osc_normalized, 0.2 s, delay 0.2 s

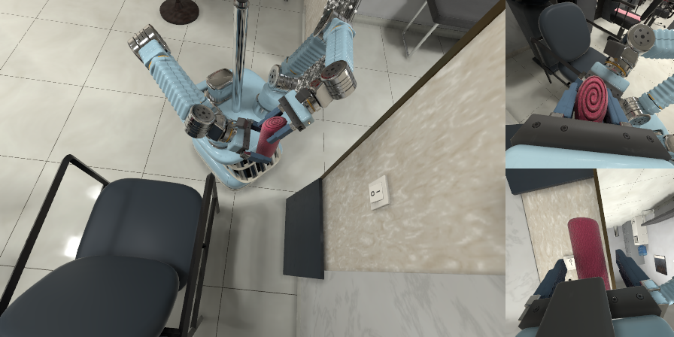R 344 -183 805, 63 66 -41, -72 69 0, 94. L 339 -194 891, -18 -80 -57, -98 22 0, 46. Camera 551 -495 1461, -24 32 -92, 63 77 10

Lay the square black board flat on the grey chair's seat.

[0.065, 0.016, -0.094, -0.074, -0.074, 0.049, -1.00, 0.040, 0.296, 0.043, -0.001, 0.000, 0.098, 0.21]
